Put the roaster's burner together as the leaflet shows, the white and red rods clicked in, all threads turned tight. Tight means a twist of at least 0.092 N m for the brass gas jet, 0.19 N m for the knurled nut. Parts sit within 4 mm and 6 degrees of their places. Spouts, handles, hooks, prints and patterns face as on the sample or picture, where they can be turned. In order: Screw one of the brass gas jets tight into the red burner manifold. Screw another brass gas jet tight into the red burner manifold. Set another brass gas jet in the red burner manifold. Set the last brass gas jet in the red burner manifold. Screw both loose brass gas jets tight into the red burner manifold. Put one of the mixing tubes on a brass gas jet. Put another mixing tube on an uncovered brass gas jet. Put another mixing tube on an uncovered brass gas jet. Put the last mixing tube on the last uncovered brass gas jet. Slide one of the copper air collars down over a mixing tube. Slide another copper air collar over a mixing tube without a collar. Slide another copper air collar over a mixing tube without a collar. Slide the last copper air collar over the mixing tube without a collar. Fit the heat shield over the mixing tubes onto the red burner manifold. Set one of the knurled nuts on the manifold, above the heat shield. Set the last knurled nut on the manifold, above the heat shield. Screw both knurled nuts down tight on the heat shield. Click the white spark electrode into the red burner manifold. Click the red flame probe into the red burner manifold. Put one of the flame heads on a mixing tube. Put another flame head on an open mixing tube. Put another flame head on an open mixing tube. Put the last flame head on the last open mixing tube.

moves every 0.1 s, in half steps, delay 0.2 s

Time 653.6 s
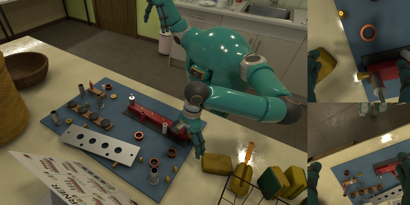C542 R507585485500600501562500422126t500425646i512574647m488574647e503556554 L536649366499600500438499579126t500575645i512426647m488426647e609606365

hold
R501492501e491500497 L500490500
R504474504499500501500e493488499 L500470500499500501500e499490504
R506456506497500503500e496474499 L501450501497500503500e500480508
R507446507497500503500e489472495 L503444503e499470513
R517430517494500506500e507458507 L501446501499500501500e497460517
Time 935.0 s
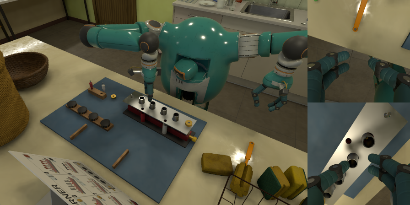C542 R499633415503600500486501599031t500475645i512524646m488524646e438587453 L612624391499600499404499528032t500525645i512476647m488476647e679571424

R438500545500422500500
R437500544500422500500
R438504545500422500500e475490584
R438510545500422500500
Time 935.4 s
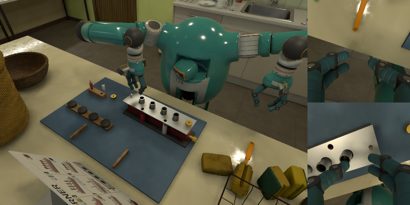C542 R485633425502600500434502575031t500475645i512524646m488524646e429589469 L612624391499600499404499528032t500525645i512476647m488476647e679571424

R439520544498422499500
R442530543499420497500
R445538538498422499500
R449544536498422499500
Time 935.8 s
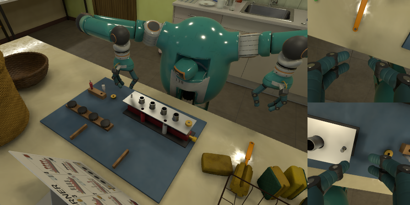C542 R473635434502600500406502533031t500475645i512524646m488524646e424587488 L612624391499600499404500528032t500525645i512476647m488476647e679571424

R452548535498422499500
R456550533497424501500
R461544529497432501500
R466536525500444500500
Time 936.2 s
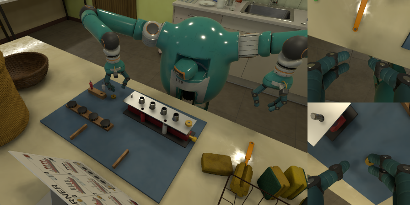C542 R461646443503600501405503468031t500475645i512524646m488524646e424584506 L612624391499600499404499528032t500525645i512476647m488476647e679571424

R476526518500460500500
R485518512500474500500
R491508506500486500500
hold
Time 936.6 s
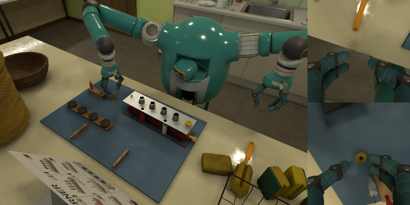C542 R455653447502600501424502436031t500475645i512524646m488524646e426580514 L612624391499600499404500528032t500525645i512476647m488476647e679571424

hold
R501500498
R501502498t500497500i500503500m500503500
R500510500499500502500
R499522502i500502500
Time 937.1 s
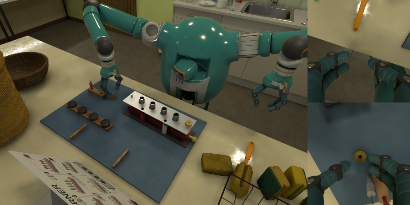C542 R454654448502600501426502433031t500475645i512524646m488524646e426579515 L612624391499600499404500528032t500525645i512476647m488476647e679571424

R501534503497500501500
R501542503496500502500
R500536500
R500524500499500502500
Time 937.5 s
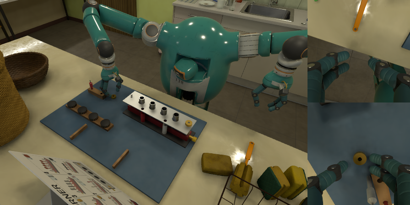C542 R454658448501600500426501433036t500473645i512526646m488526646e426580514 L612624391499600499404500528032t500525645i512476647m488476647e679571424

hold
R500502500
hold
R500500500
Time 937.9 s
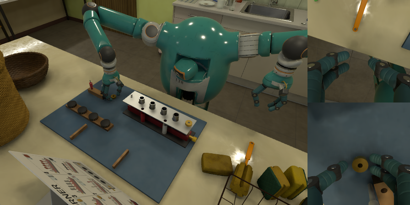C542 R454664448500600499426499432037t500473645i512526646m488526646e425582513 L612624391499600499404500528032t500525645i512476647m488476647e679571424

Rt500504500i500496500m500496500
Rt500511500i500488500m500488500
Rt500511500
Rt500508500i500492500m500492500
Rt500503499i500498499m500499499
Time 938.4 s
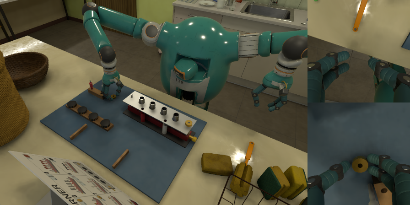C542 R454664448500600499426499433024t500479645i512520647m488520647e425582513 L612624391499600499404500528032t500525645i512476647m488476647e679571424

Rt500508496i500495497m500496497
Rt500512494i500492496m500492496
Rt500511495
R500498500t500511496i500490497m500491498
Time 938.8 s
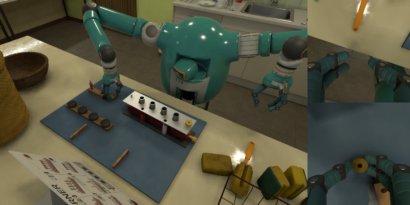C542 R454664448500600499426499433019t500482645i512518646m488518646e425582513 L612624391499600499404500528032t500525645i512476647m488476647e679571424

R500490500
R501478498500498500500
R505460496500490500500m500491497
R507440493500480500500
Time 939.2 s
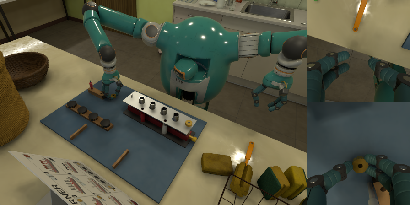C542 R454662448500600499426499432018t500482644i512518646m488517646e425582514 L612624391499600499404500528032t500525645i512476647m488476647e679571424

R515418488500464500500
R522404481500448500500
R536408471502442501500
R550420459502440501500e481530424
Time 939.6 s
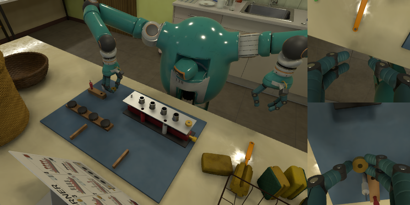C542 R456650447500600499438499422018t500482645i512517646m488517646e426579514 L612623391499600499404500528032t500525645i512476647m488476647e679571424

R565448447500440500500e487536390
R576478440500442500500
R571496444502450501500
R559498455501460503500
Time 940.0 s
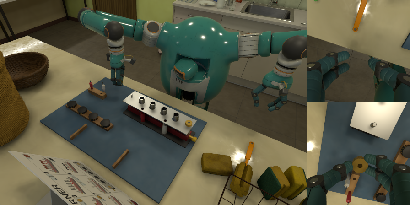C542 R468633437500600499484499401018t500482645i512517646m488517646e423584499 L612624391499600499404500528032t500525645i512476647m488476647e679571424

R541500467499472502500
R525500481498482499500
R511500491
hold
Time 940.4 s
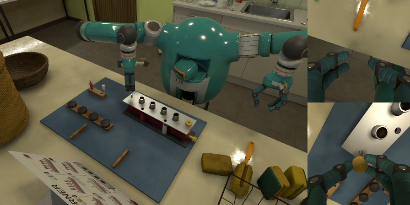C542 R480633428500600499511499401018t500482645i512517646m488517646e425592476 L612623391499600499404500528032t500525645i512476647m488476647e679571424

R500502500500500500500
hold
hold
hold
R499510502
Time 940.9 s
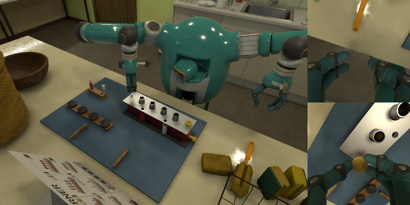C542 R480633427500600499513499401018t500482645i512517646m488517646e426592474 L612624391499600499404500528032t500525645i512476647m488476647e679571424

R498520503499500502500
R498522503
R499520502
R499516502
